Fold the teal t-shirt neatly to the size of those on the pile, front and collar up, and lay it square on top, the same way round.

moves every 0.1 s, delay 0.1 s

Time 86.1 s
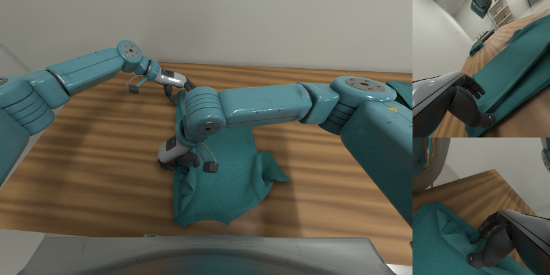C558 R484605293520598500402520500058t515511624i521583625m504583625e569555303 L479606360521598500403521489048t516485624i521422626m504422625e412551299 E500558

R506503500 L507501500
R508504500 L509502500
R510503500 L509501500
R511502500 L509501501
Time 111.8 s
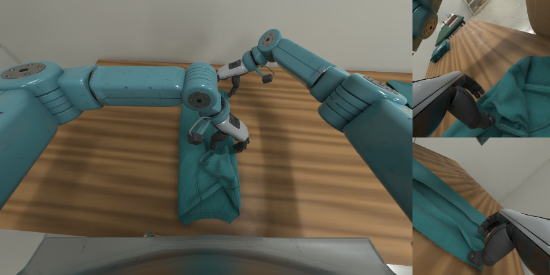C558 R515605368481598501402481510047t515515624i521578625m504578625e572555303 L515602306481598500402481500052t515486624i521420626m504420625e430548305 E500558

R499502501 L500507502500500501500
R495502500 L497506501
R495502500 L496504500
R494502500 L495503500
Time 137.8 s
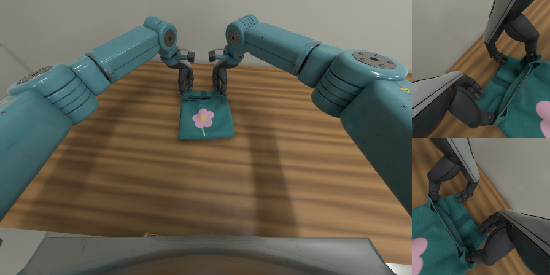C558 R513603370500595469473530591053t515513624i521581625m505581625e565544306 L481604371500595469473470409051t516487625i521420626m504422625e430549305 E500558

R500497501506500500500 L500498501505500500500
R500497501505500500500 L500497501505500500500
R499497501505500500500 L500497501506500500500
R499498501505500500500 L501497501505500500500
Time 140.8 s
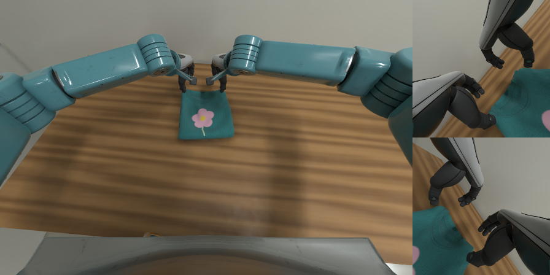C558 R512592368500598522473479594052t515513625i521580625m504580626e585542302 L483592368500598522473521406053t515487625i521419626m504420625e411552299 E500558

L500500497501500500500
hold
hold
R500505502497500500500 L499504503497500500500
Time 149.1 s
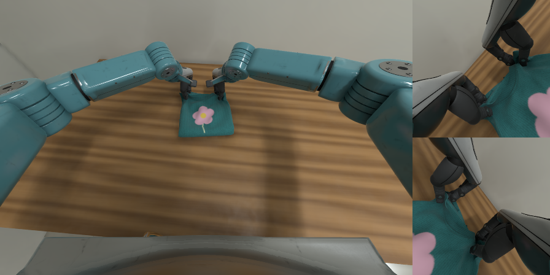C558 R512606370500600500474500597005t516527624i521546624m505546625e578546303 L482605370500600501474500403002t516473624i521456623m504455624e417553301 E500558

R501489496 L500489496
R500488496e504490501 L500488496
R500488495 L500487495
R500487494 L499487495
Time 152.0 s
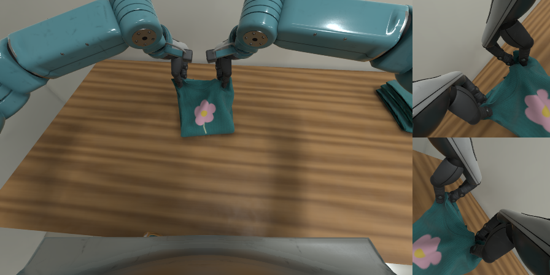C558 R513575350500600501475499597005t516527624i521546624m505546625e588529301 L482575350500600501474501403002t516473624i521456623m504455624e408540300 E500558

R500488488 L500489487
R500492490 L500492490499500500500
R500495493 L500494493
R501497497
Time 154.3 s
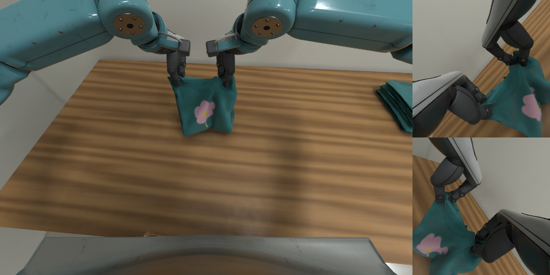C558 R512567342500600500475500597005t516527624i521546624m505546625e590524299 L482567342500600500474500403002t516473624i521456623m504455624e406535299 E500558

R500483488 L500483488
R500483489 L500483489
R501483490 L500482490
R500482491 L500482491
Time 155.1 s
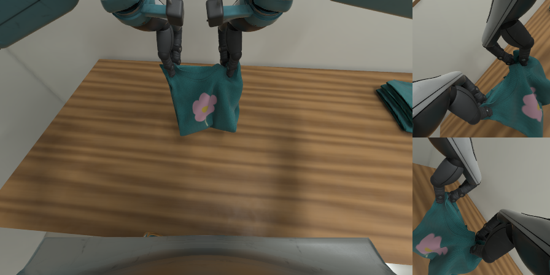C558 R513551333500600500475500597005t516527624i521546624m505546625e591515297 L482551333500600500474500403002t516473624i521456623m504455624e407527299 E500558

R500480494 L500480495
R500480495 L500480495e503486499
R500481497 L500482496e501486498
R500484497 L500484497
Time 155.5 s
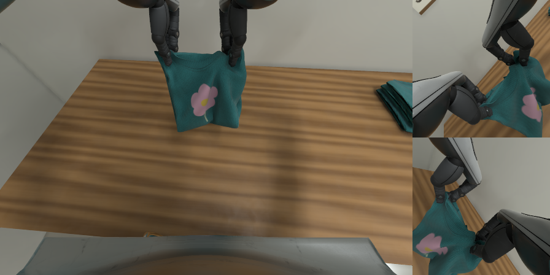C558 R512543331500600500475500597005t516527624i521546624m505546625e590511296 L482543331500600500474500403002t516473624i521456623m504455624e408521299 E500558

R500488498 L500488499
R501492500 L500491499
R501495500
R500498500
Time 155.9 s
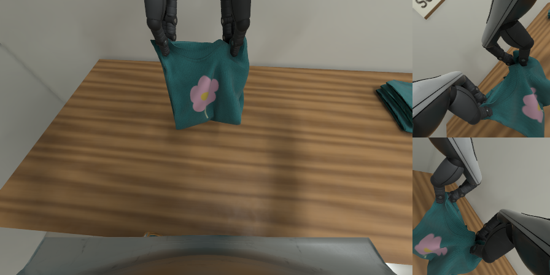C558 R513538330500600500475500597005t516527624i521546624m505546625e589509296 L482538330500600500474500403002t516473624i521456623m504455624e409519298 E500558

hold
hold
hold
hold
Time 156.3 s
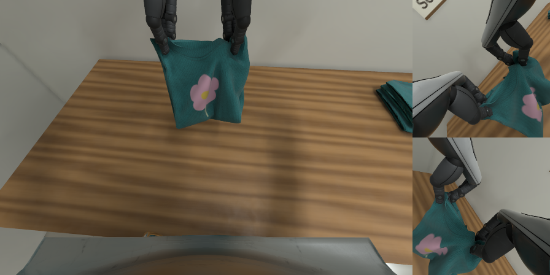C558 R512538330500600500475500597005t516527624i521546624m505546625e589509296 L482538330500600500474500403002t516473624i521456623m504455624e409519299 E500558

hold
hold
hold
hold
B499499500
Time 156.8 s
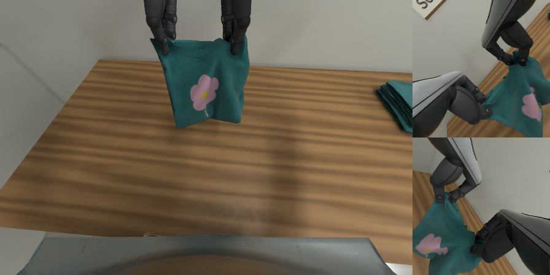C558 R512538330500600500475500597005t516527624i521546624m505546625e589509296 L482538330500600500474500403002t516473624i521456623m504455624e409519299 E500558

B499494500
B499488500
B499481500
B498474500
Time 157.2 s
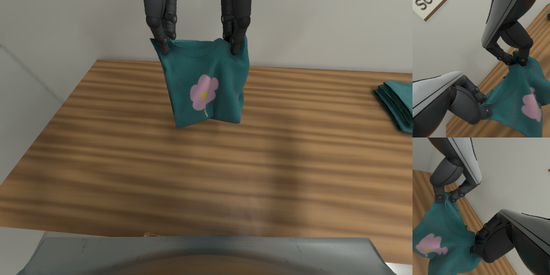C558 R512538330500600500475500597005t516527624i521546624m505546625e589509296 L482538330500600500474500403002t516473624i521456623m504455624e409519298 E500558

B498467500
B498461500
B497456500
B496451500
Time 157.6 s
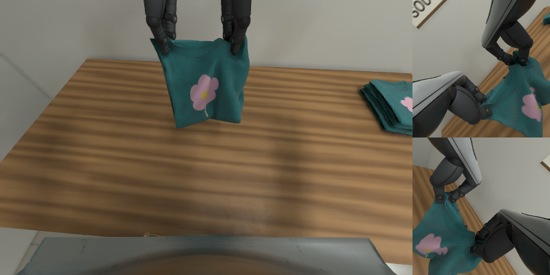C558 R512538330500600500475500597005t516527624i521546624m505546625e589509295 L482538330500600500474500403002t516473624i521456623m504455624e409519298 E500558

B496446500
B496442500
B496439500
B496436499
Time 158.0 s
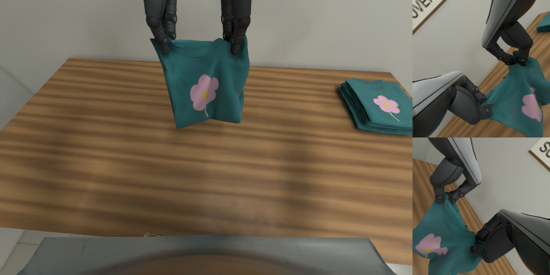C558 R512538330500600500475500597005t516527624i521546624m505546625e589509296 L482538330500600500474500403002t516473624i521456623m504455624e409519298 E500558

B496433499
B496431500
B495430500
B495429500
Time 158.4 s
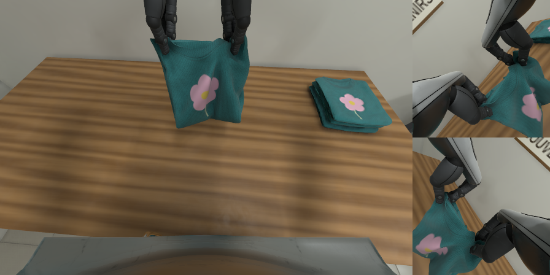C558 R512538330500600500475500597005t516527624i521546624m505546625e589509295 L482538330500600500474500403002t516473624i521456623m504455624e409519298 E500558

B495429500
B496430500
B496432500
B496434500
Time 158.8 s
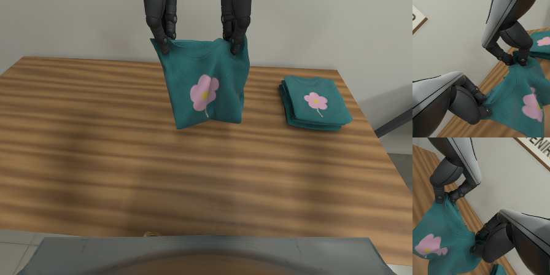C558 R512538330500600500475500597005t516527624i521546624m505546625e589509296 L482538330500600500474500403002t516473624i521456623m504455624e408519298 E500558

B495437500
B496441500
B496444500
B497448500
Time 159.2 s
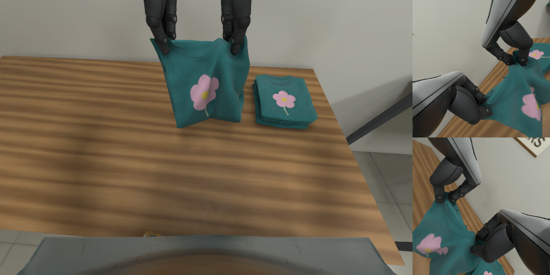C558 R512538330500600500475500597005t516527624i521546624m505546625e589509296 L482538330500600500474500403002t516473624i521456623m504455624e409519299 E500558

B497453500
B497459499
B497465500
B498471500
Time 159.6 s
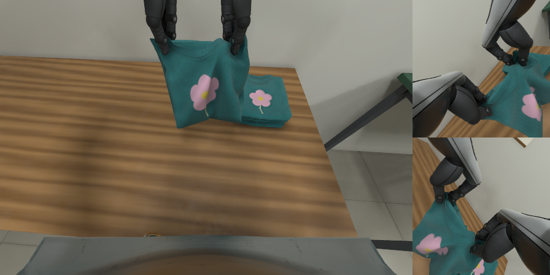C558 R512538330500600500475500597005t516527624i521546624m505546625e589509296 L482538330500600500474500403002t516473624i521456623m504455624e408519299 E500558

B499477500
B499484500
B499491500
B500497497
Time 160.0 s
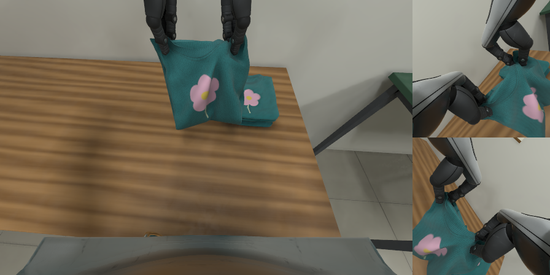C558 R512538330500600500475500597005t516527624i521546624m505546625e589509296 L482538330500600500474500403002t516473624i521456623m504455624e408519298 E500558

B500500486
B500500469
B500500454
B500500448
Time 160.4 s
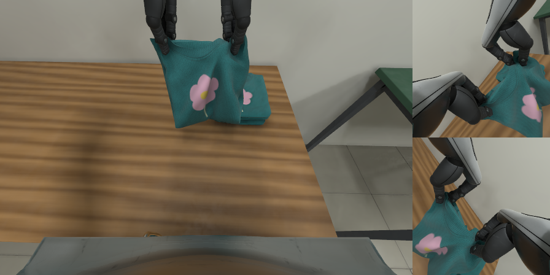C558 R512538330500600500475500597005t516527624i521546624m505546625e589509296 L482538330500600500474500403002t516473624i521456624m504455624e409519299 E500558

B500500453
B500500467
B500500486
hold
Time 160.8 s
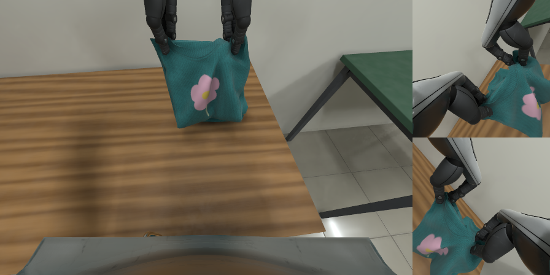C558 R512538330500600500474500597005t515527624i521546624m505546625e589509296 L482538330500600500474500403002t517472624i521456624m504456624e408519299 E500558

hold
hold
hold
hold
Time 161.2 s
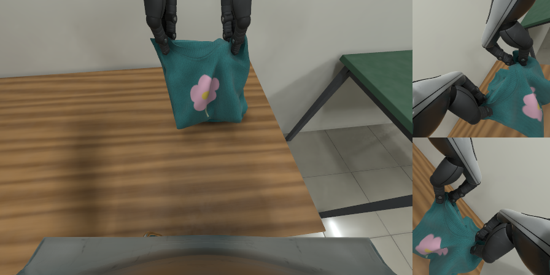C558 R512538330500600500475500597005t515527624i521546624m505546625e589509296 L482538330500600500474500403002t517472624i521456624m504456624e409519299 E500558

hold
hold
hold
hold
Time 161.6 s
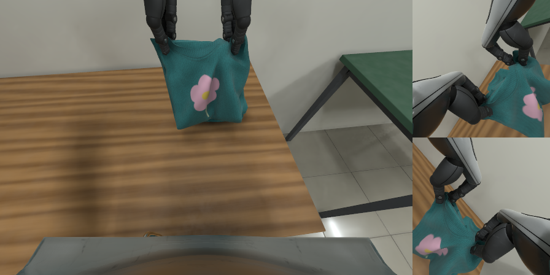C558 R512538330500600500475500597005t515527624i521546624m505546625e589509296 L482538330500600500474500403002t517472624i521456624m504456624e409519299 E500558

hold
hold
hold
hold
hold
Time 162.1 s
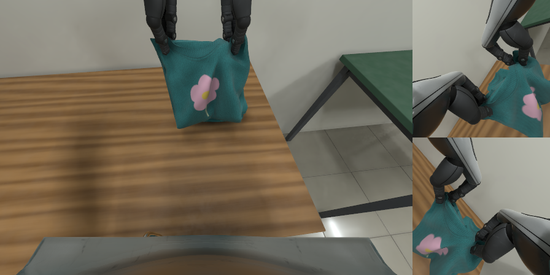C558 R512538330500600500475500597005t515527624i521546624m505546625e589509296 L482538330500600500474500403002t517472624i521456624m504456624e409519299 E500558

hold
R502500502 L502500501
R504501504 L504501503
R507502506500499500500 L507502505500499500500
R509503507 L509503507
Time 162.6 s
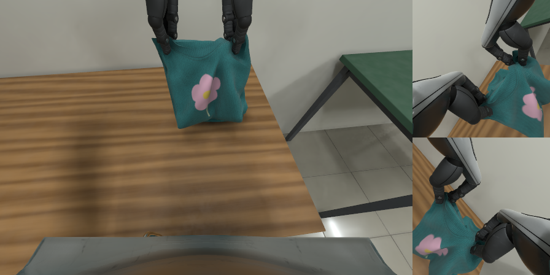C558 R514538332500600500474500597005t515527624i521546624m505546625e590510295 L483538331500600500474500403002t517472624i521456624m504456624e410519299 E500558

R510503509500499500500 L510504508500499500500
R511504510500499500500 L511505509500499500500
R513506512500498500500 L512507511500498500500
R513508513 L513508512
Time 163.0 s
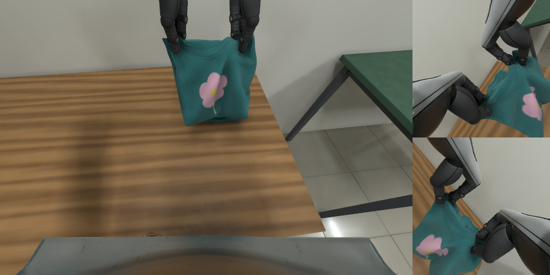C558 R518540335500600500473500596005t515527624i521546624m505546625e594512295 L488540335500600500476500403002t517472624i521456624m504456624e415520301 E500558

R513509513500499500500 L512509512500498500500
R511509513500498500500 L511510511
R510510512500498500500 L509510511501498500500
R508511512500498500500 L508511511
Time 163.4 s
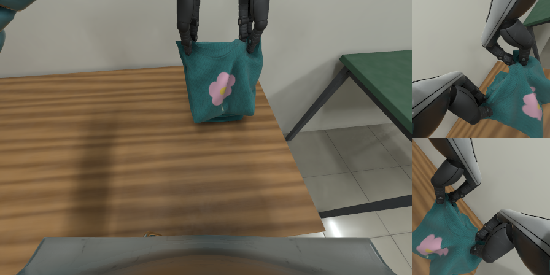C558 R523544341500600500470500595005t515527624i521546624m505546625e598516294 L493544340500600499478499402002t517472624i521456624m504456624e420521303 E500558

R507511512 L507512511
R506512511 L506513510500499499500
R506514510 L504515510
R505516510 L504517509500500500500
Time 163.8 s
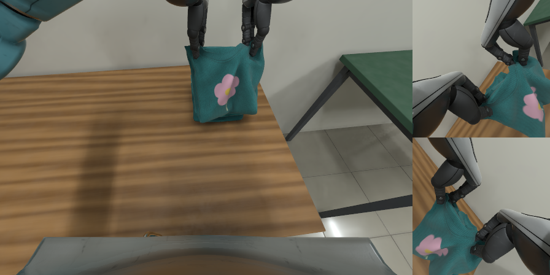C558 R526549346500600500469500595005t515527624i521546624m505546625e599520294 L496550344500600500480500402002t517472624i521456624m504456624e423525304 E500558

R504517510 L503517510
R503518510 L502517510
R501516511 L500515511
R500514512e498505502 L499514512
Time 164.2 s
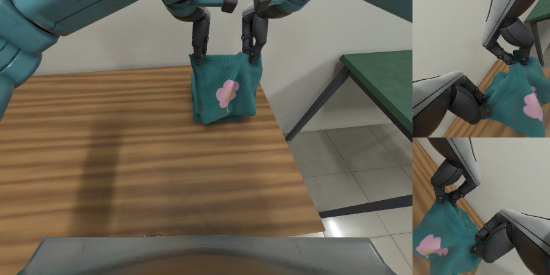C558 R528557350500600500469500595005t515527624i521546624m505546625e599524295 L497557349500600500480500402002t517472624i521456624m504456624e424529305 E500558

R499513514e496503503 L498512514
R498512515 L498511515
R498512516 L498512516e501503500
R498512516 L498512516
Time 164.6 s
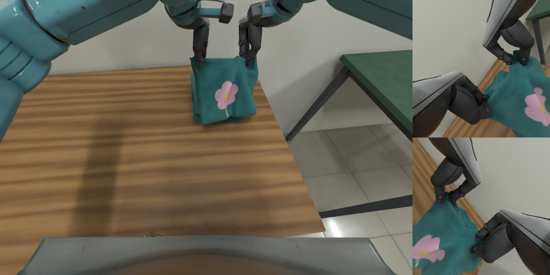C558 R527562357500600500469500595005t515527624i521546624m505546625e596526296 L496562355500600500480500402002t517472624i521456624m504456624e425531305 E500558

R498512515 L498511515
R498512515 L498512514
R499511514 L498511513
R499509512 L498510512
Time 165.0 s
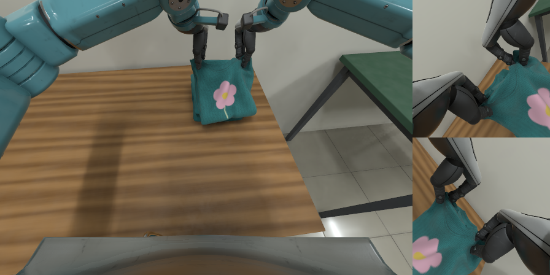C558 R526568363500600500469500595005t515527624i521546624m505546625e593529298 L496568362500600500480500402002t517472624i521456624m504456624e426533306 E500558

R499507510 L499508510
R499507508 L499506508
R499506506 L499505506
R500504505 L499503505
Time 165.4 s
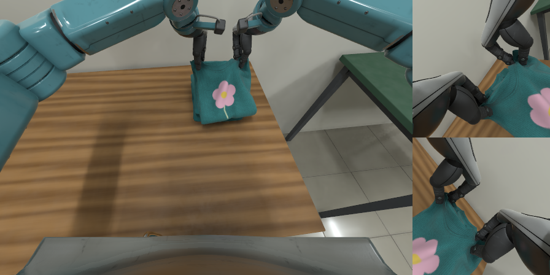C558 R526571367500600500469500595005t515527624i521546624m505546625e591531300 L495571366500600500480500402002t517472624i521456624m504456624e427535306 E500558

hold
hold
L500500500
hold
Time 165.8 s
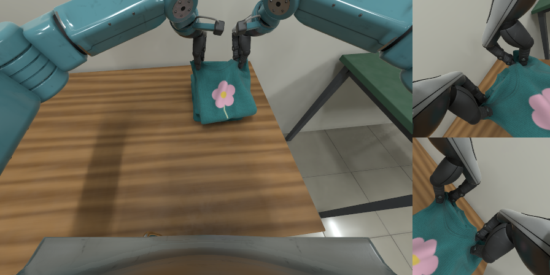C558 R526571368500600500469500595005t515527624i521546624m505546625e590531300 L495572367500600500480500402002t517472624i521456624m504456624e427535306 E500558

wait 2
R499501501 L499501501
R499503503 L499503503
R498505505 L498505506
R497506507 L497506508500501500500
